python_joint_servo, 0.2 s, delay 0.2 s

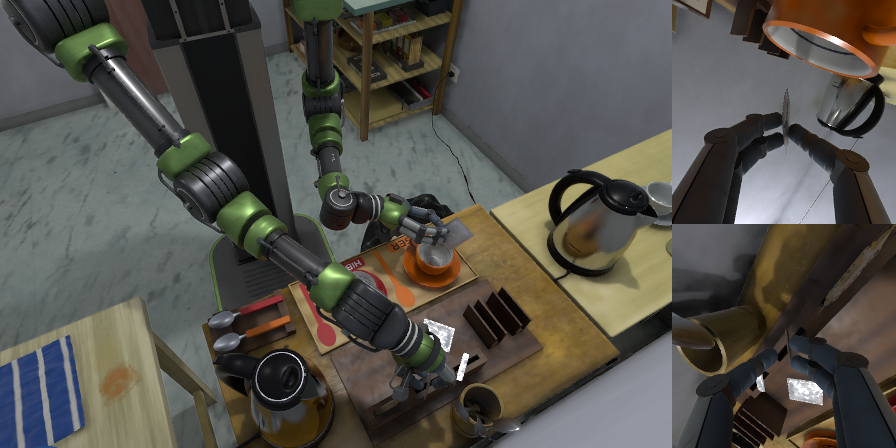R joints -31 44 44 25 -33 150, 714 205 94, 21 23 -95, -65 -69 -31, 12, tips 0 -15 145, 12 14 147, -12 13 146. L joints -13 -19 110 -76 -95 11, 451 366 147, 73 68 -6, -67 68 -30, 3, tips 0 12 145, 12 -10 146, -12 -6 145. Torso joints 576. Base. Camera 871 -9 865, -58 18 -80, 33 94 -3
right.servo_j([-0.544, 0.773, 0.762, 0.432, -0.582, 2.626])
right.gripper.move(0.012)
right.move_thumb(0.000, -0.015, 0.145)
right.move_index(0.012, 0.014, 0.147)
right.move_middle(-0.012, 0.013, 0.146)
left.servo_j([-0.220, -0.323, 1.923, -1.334, -1.661, 0.191])
left.gripper.move(0.003)
left.move_thumb(0.000, 0.012, 0.145)
left.move_index(0.012, -0.010, 0.146)
left.move_middle(-0.012, -0.006, 0.145)
torso.move(0.576)
base.move(0.000, 0.000, 0.000)

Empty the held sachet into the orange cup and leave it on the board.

right.servo_j([-0.548, 0.606, 1.272, 0.378, -1.004, 2.678])
right.gripper.move(0.017)
right.move_thumb(0.000, -0.018, 0.145)
right.move_index(0.012, 0.017, 0.147)
right.move_middle(-0.012, 0.016, 0.146)
left.servo_j([-0.124, -0.278, 2.153, -0.778, -1.600, -0.010])
left.gripper.move(0.000)
left.move_thumb(0.000, 0.008, 0.143)
left.move_index(0.012, -0.007, 0.145)
left.move_middle(-0.012, -0.003, 0.144)
